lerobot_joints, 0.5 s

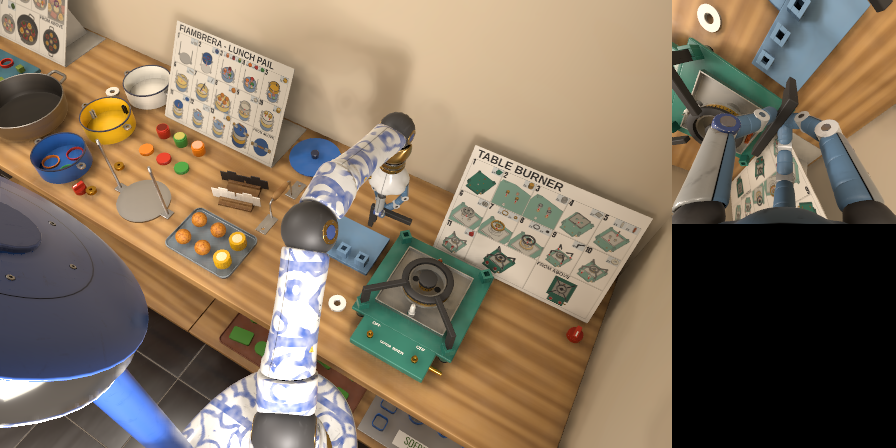R joints -29 50 -35 60 27 79 -9, 629 123 1045, -3 1 -100, 99 13 -3, 6, tips 0 -17 146, 4 5 145, -7 6 143. Torso joints 585. Base. Camera -102 -197 2079, 49 31 -81, 54 -84 1
{"j1.pos": -28.6, "j2.pos": 50.4, "j3.pos": -34.9, "j4.pos": 59.7, "j5.pos": 27.2, "j6.pos": 79.1, "j7.pos": -9.3, "grip.pos": 4, "thumb_x.pos": 0.0, "thumb_y.pos": -17.0, "thumb_z.pos": 146.2, "index_x.pos": 3.5, "index_y.pos": 5.4, "index_z.pos": 145.3, "middle_x.pos": -7.2, "middle_y.pos": 5.7, "middle_z.pos": 143.4, "t1.pos": 585.3, "forward.pos": 0.0, "left.pos": 0.0, "turn_left.pos": 0.0}

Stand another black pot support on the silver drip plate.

{"j1.pos": -23.0, "j2.pos": 56.6, "j3.pos": -43.5, "j4.pos": 52.9, "j5.pos": 35.3, "j6.pos": 84.5, "j7.pos": 27.3, "grip.pos": 6, "thumb_x.pos": 0.0, "thumb_y.pos": 4.6, "thumb_z.pos": 134.4, "index_x.pos": -14.7, "index_y.pos": -12.5, "index_z.pos": 129.0, "middle_x.pos": 11.5, "middle_y.pos": -6.3, "middle_z.pos": 129.4, "t1.pos": 584.0, "forward.pos": 0.0, "left.pos": 0.0, "turn_left.pos": 0.0}
